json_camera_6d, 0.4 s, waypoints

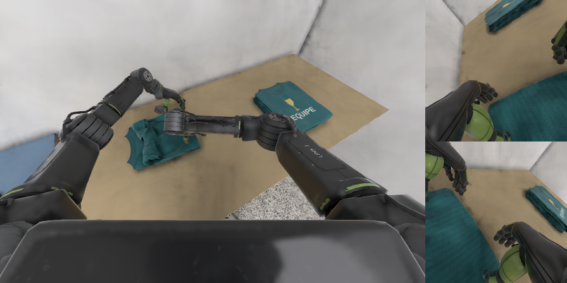R -92 -25 655, -15 53 83, 60 -62 50, 62, tips 15 9 124, 21 86 125, 4 86 125, -13 86 122, -27 85 110. L -196 -162 744, -5 63 77, -80 44 -41, 75, tips 15 -2 124, 21 -92 126, 4 -92 126, -13 -93 121, -27 -91 109. Base. Head 0 57. Camera 598, 0 -54 -84
{"right": {"position": [-0.092, -0.025, 0.655], "rotation": [-0.786, -0.574, 0.229, 0.600, -0.621, 0.504], "gripper": 0.062, "thumb": [0.015, 0.009, 0.124], "index": [0.021, 0.086, 0.125], "middle": [0.004, 0.086, 0.125], "ring": [-0.013, 0.086, 0.122], "little": [-0.027, 0.085, 0.110]}, "left": {"position": [-0.196, -0.162, 0.744], "rotation": [0.598, 0.639, -0.484, -0.800, 0.437, -0.410], "gripper": 0.075, "thumb": [0.015, -0.002, 0.124], "index": [0.021, -0.092, 0.126], "middle": [0.004, -0.092, 0.126], "ring": [-0.013, -0.093, 0.121], "little": [-0.027, -0.091, 0.109]}, "base": [0.000, 0.000, 0.000], "head": [0.001, 1.001]}

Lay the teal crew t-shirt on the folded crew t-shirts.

{"right": {"position": [-0.091, -0.006, 0.684], "rotation": [-0.775, -0.581, 0.249, 0.618, -0.615, 0.490], "gripper": 0.058, "thumb": [0.015, 0.010, 0.124], "index": [0.021, 0.083, 0.125], "middle": [0.004, 0.084, 0.125], "ring": [-0.013, 0.085, 0.122], "little": [-0.027, 0.087, 0.110]}, "left": {"position": [-0.191, -0.146, 0.775], "rotation": [0.586, 0.646, -0.490, -0.810, 0.435, -0.395], "gripper": 0.074, "thumb": [0.015, -0.002, 0.124], "index": [0.021, -0.091, 0.126], "middle": [0.004, -0.092, 0.126], "ring": [-0.013, -0.092, 0.121], "little": [-0.028, -0.093, 0.107]}, "base": [0.000, 0.000, 0.000], "head": [-0.001, 1.001]}
